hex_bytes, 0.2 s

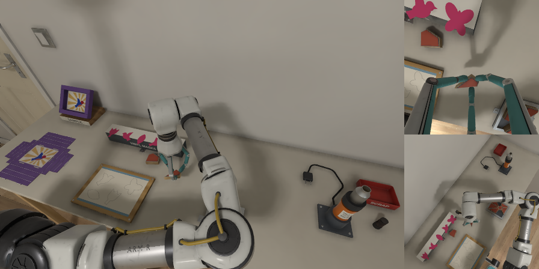R -127 651 445, 0 100 0, 86 0 -51, 24, tips 0 -18 199, 15 9 199, -17 10 199. Base. Camera 721, -3 71 70, 100 4 0

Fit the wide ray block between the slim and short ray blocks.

7E69877CB7FB7ECB79F24800800800800800800800800800800800800
